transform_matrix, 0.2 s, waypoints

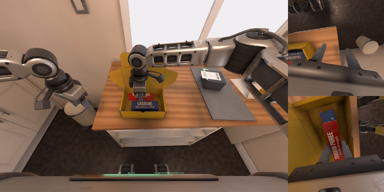R 412 16 927, -1 -1 -100, -100 1 1, 33. L 340 270 951, 0 0 -100, 34 94 0, 60. Base. Head 0 52. Camera 115 0 1307, 62 0 -79, 0 -100 0
right matrix: -0.010 -1.000 -0.005 0.412 -1.000 0.010 -0.006 0.016 0.007 0.005 -1.000 0.927; gripper: 0.033
left matrix: -0.940 0.341 -0.003 0.340 0.341 0.940 0.002 0.270 0.004 0.001 -1.000 0.951; gripper: 0.060
base: 0.000 0.000 0.000
head: -0.001 0.907

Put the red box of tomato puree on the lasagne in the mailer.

right matrix: -0.012 -1.000 -0.006 0.420 -1.000 0.012 0.000 0.030 0.000 0.006 -1.000 0.923; gripper: 0.031
left matrix: -0.940 0.341 -0.003 0.340 0.341 0.940 0.001 0.270 0.003 0.000 -1.000 0.951
